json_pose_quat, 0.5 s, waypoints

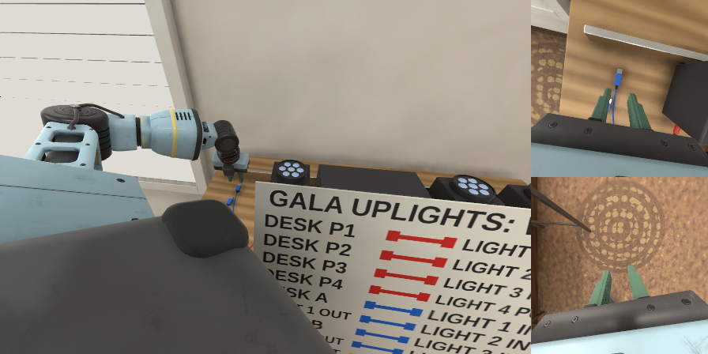R 328 -614 197, 29 -15 -95, -47 -88 0, 30. L 423 592 82, 19 18 -97, 68 -74 0, 30. Base. Head 52 40. Camera 150 67 577, 47 60 -64, 79 -62 0
{"right": {"position": [0.328, -0.614, 0.197], "rotation": [0.038, 0.956, -0.242, 0.161], "gripper": 0.030}, "left": {"position": [0.423, 0.592, 0.082], "rotation": [0.048, -0.924, -0.359, -0.123], "gripper": 0.030}, "base": [0.000, 0.000, 0.000], "head": [0.908, 0.698]}

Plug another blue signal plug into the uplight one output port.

{"left": {"position": [0.436, 0.610, 0.012], "rotation": [0.046, -0.918, -0.373, -0.123]}}
